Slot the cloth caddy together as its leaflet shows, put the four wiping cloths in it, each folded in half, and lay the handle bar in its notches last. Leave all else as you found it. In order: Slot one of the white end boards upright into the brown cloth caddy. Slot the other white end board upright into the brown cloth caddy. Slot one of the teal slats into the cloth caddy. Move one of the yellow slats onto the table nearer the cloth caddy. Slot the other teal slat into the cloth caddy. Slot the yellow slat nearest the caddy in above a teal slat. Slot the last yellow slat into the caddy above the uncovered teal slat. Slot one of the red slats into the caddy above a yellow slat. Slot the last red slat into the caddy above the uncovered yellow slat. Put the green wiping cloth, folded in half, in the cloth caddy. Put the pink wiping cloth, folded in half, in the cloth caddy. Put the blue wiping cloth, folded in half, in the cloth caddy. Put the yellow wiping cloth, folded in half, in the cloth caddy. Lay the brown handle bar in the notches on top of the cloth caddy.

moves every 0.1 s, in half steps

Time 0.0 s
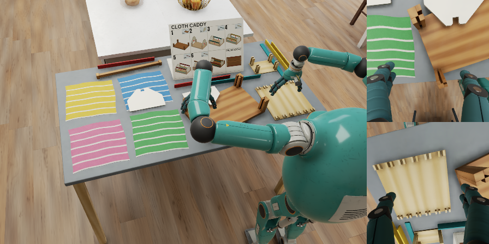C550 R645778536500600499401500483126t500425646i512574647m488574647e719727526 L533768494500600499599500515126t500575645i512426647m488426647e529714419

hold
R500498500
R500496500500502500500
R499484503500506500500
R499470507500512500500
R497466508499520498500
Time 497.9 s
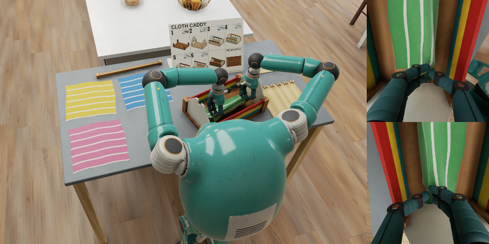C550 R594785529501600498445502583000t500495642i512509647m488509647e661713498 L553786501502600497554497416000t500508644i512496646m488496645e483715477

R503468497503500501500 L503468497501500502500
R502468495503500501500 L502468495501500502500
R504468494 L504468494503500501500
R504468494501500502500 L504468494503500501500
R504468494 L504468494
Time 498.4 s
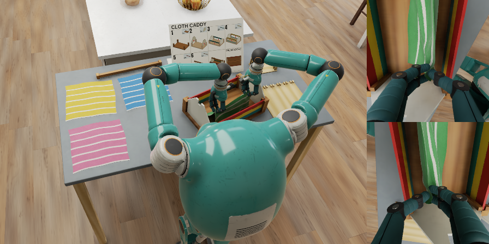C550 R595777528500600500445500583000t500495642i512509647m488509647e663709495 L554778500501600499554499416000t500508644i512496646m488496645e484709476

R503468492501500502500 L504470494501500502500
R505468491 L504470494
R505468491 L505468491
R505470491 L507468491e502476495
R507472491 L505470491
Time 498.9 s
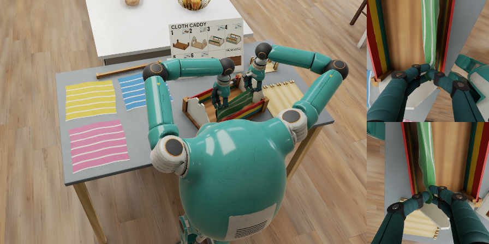C550 R597767526499600501445499583000t500495642i512509647m488509647e665706493 L556768498500600499554499416000t500508644i512496646m488496645e485704475

R507474491 L506474493
R504480494 L504482494
R501488497 L503488497
hold
hold
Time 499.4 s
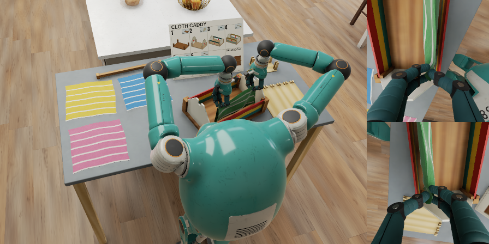C550 R598763524499600500444499583000t500495642i512509647m488509647e666704491 L556764497500600499554499416000t500508644i512496646m488496645e485701475

R502500499502500499500 L500500500
hold
R500498500
hold
hold
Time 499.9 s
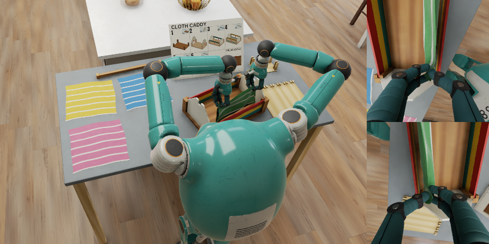C550 R598763524500600501444499583000t500495642i512509647m488509647e666704491 L556764497500600499554499416000t500508644i512496646m488496645e485701475

R499500503
R498500505 L499500503
hold
hold
hold
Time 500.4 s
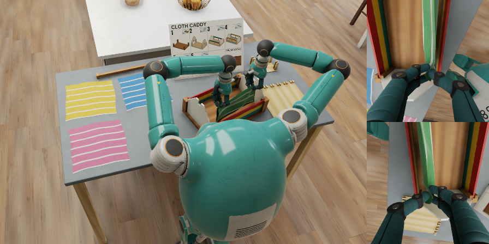C550 R597763525500600501445499583000t500495642i512509647m488509647e666704492 L556764497500600499554499416000t500508644i512496646m488496645e485701475

hold
hold
hold
hold
hold
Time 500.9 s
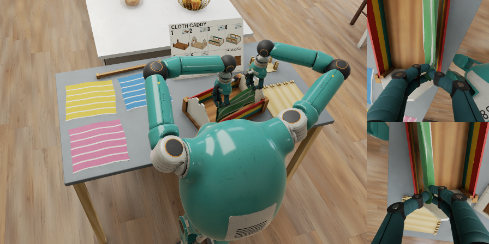C550 R597763525500600501444499583000t500495642i512509647m488509647e666704492 L556764497500600499554499416000t500508644i512496646m488496645e485701475

hold
hold
hold
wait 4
R500502500
R501504497 L502504499
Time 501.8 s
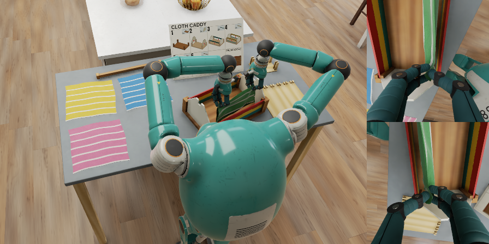C550 R597763525499600501445499583000t500495642i512509647m488509647e666704492 L556764497500600499554499416000t500508644i512496646m488496645e485701475

R502512495 L502510495
R504518494498500501500 L505516491
R506524493 L507522491502500499500
R506528493 L505526491
R504528494500498500500e503502497 L502528495501502502500
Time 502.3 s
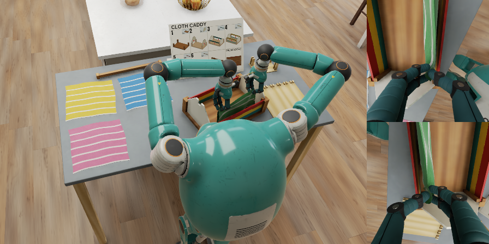C550 R598768523499600500444499583000t500495642i512509647m488509647e667706491 L557769495500600500554500416000t500508644i512496646m488496645e486703475

R501528497 L499528498
R497528503 L497528503503500501500
R493530509501500502500 L493528509
R491526515 L491524515503500501500
R488522518503500501500 L488522518
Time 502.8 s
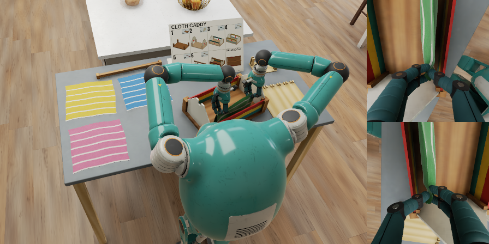C550 R597776525498600501444499583000t500495642i512509647m488509647e666708492 L556777497499600502554502416000t500508644i512496646m488496645e486707476

R488520518 L487520521
R487520521 L485518522503500501500
R485518522501500502500 L487518521
R485518522 L487518521
R487518521503500501500 L487518521
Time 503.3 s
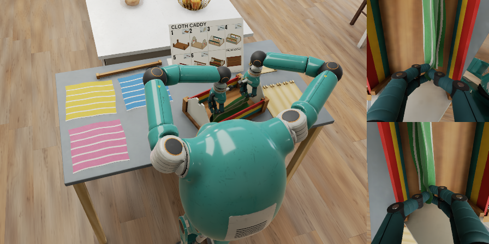C550 R593782530497600501444497583000t500495642i512509647m488509647e662712497 L553782503498600503554503416000t500508644i512496646m488496645e484711476

R488518523 L485518522
R487518521 L486518523503500501500e498504501
R485518522 L486518523
R485518522503500501500 L487518521
R485518522 L487518521
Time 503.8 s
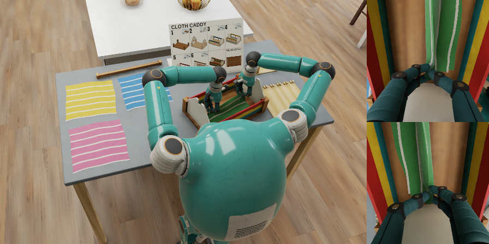C550 R590786536497600502444496583000t500495642i512509647m488509647e658715500 L549787508498600504554504416000t500508644i512496646m488496645e483713477

R485518522 L485516522503500501500
R486518523503500501500 L485516522
R488518523 L487518521
R488520518e481506511 L488520518
R489518516 L489520516
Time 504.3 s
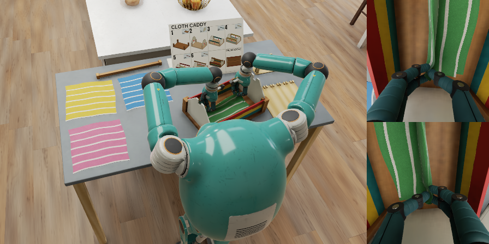C550 R586792541497600504444495583000t500495642i512509647m488509647e653719504 L545792514497600505554505416000t500508644i512496646m488496645e483717477

R490514513 L492516512
R495510509 L496510506
L499504503
hold
hold
R500502500 L500500500t500481489m500514493
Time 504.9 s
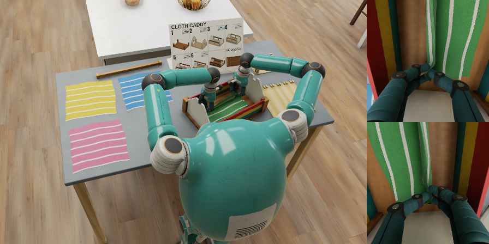C550 R584794544496600504444494583000t500495642i512509647m488509647e651720505 L544794516497600505554505416000t500508644i512496646m488496645e483718477

Rt500508495i500488493m500488493 Lt500488493i500509495m500507496
Rt500494501i500501498m500501498 Lt500502499i500494499m500493500
Rt500484503i500511499m500511499 Lt500513501i500484500m500484501
Rt500482504i500512500m500513500 Lt500515502i500482501m500483502
Rm500511501 Lm500487502
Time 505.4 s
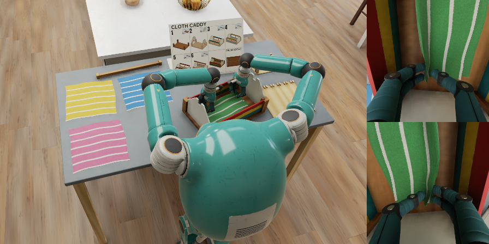C550 R584795544496600504444494583011t500486644i512514646m488514646e651720505 L544795516497600505554505416010t500515644i512488646m488487645e483718477

Rt500495501m500505501 Lt500505501i500494501m500495501
Ri500501500m500501500 Lt500501500i500499500
hold
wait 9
R500498500t500499500i500502500m500502500 L500498500t500502500i500498500m500498500
R500494500 L500496500
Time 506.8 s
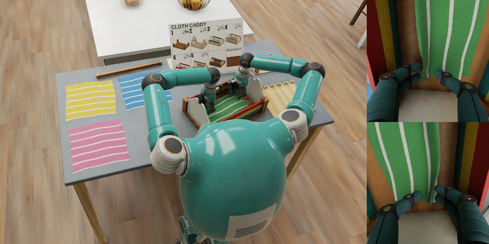C550 R584794544496600504444494583027t500477646i512521646m488521646e651720505 L544794516497600505554505416026t500522645i512479646m488479647e483718477

R498486501 L501488502498500501500
R498480501497500499500t500499500 L499478503
R499472503 L499470503
R499466503 L499464503497500499500
R501456502497502499500 L498454501
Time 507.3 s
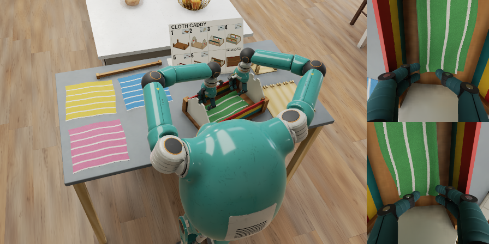C550 R584788544497600503444496583030t500476646i512523647m488523647e651717505 L544788517497600503554504416030t500524645i512477647m488477647e483715476

R500448500 L497444499e496464495
R498436496 L498434494e495456493
R497426493 L499426492
R497422493 L499420492
R497422493 L497420493
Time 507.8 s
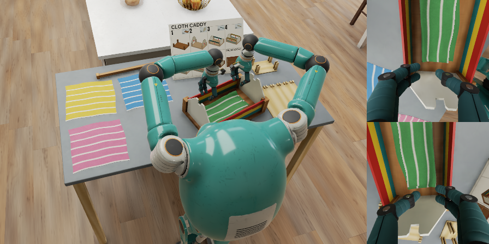C550 R584768543497600502445497583030t500476646i512523647m488523647e651710504 L543767515497600503554504416030t500524645i512477647m488477647e481704475

R496422491e496462495 L494424492
R491428489 L489430490
R475446482500502500500 L472450486500502500500
R458464474500504500500 L451468482500506500500e454478479
R443482468499506498500 L434484478498506501500e439486474
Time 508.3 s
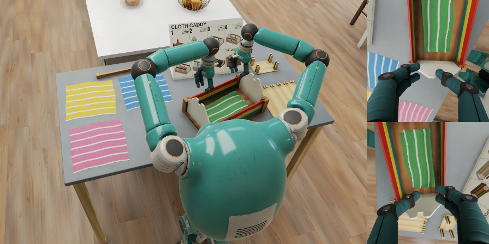C550 R577753538497600503446496584030t500476646i512523647m488523647e648702504 L535753511498600503552504414030t500524645i512477646m488477647e475696471

R432492464499508498500 L426494475500506500500e432494468
R430500463500508500500 L424500474500508500500
R429498461500508500500 L424496474500508500500
R429498461498508501500 L424498474498508501500
R429498461498508501500 L424498474498508501500
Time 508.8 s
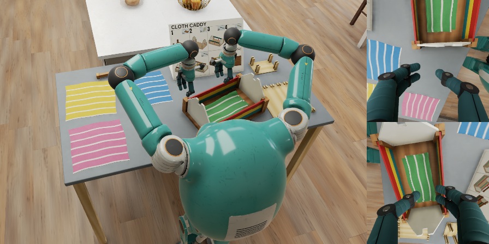C550 R558752527498600502453497588030t500476646i512523647m488523647e634701509 L514752504498600503545504411030t500524645i512477646m488477647e456696460

R429498461500508500500 L424500474498508501500
R429498461500508500500e440488508 L424500474500508500500
R429498461500508500500e437486505 L422498475500508500500
R429498461501506502500 L424496474500508500500
R430498463501506502500 L424498476498506501500
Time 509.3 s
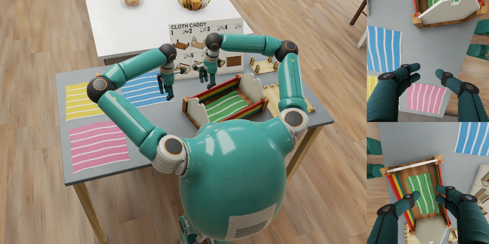C550 R540751517498600503459497591030t500476646i512523647m488523647e616698511 L495751497498600503539504408030t500524645i512477646m488477647e440697446

R430498463500508500500 L424498476498506501500e458498442
R430496463500508500500 L424498474500508500500e462496438
R431498462498508501500 L425498473500508500500
R437498466501506502500 L433498477500506500500
R450500474501506502500 L446500482498506501500
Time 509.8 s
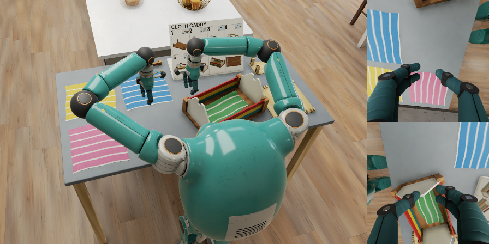C550 R520751505499600503466497594030t500476646i512523647m488523647e598697509 L473751489499600503533503405030t500524645i512477647m488477647e429698429

R469498485 L467498490
R488498492 L486498497
R497500499
L500500500
hold
hold
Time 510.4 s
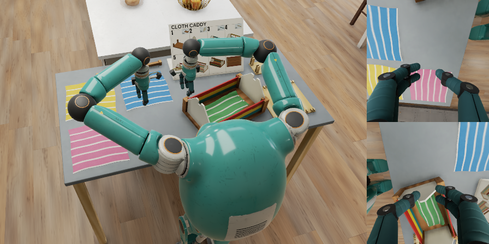C550 R517751504498600503467497594030t500476646i512523647m488523647e593697508 L470751488498600502531503405030t500524645i512477646m488477647e428698426

hold
hold
L501500502
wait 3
B500501500
B500503500
R500500500 B500507500
B500511500
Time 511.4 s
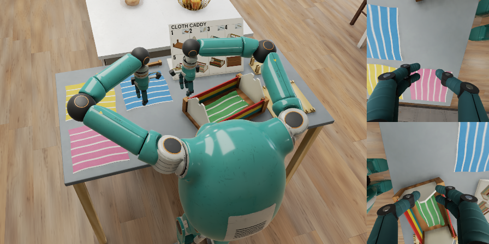C550 R517751504498600503467497594030t500476646i512523647m488523647e592697508 L470751488498600502531503405030t500524645i512477647m488477647e426698426

B500515500
B500518500
B500522499
B500525499
B500527499
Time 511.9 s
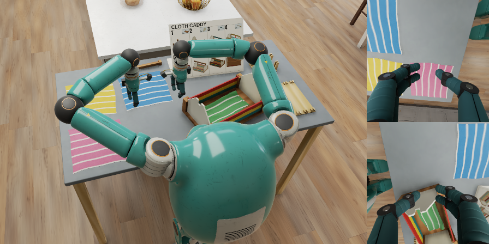C550 R506751500498600503467497594030t500476646i512523647m488523647e582697505 L459751485498600502531503405030t500524645i512477646m488477647e416698423

B500529500
B500532500
B500534499
B500535499
B500537500
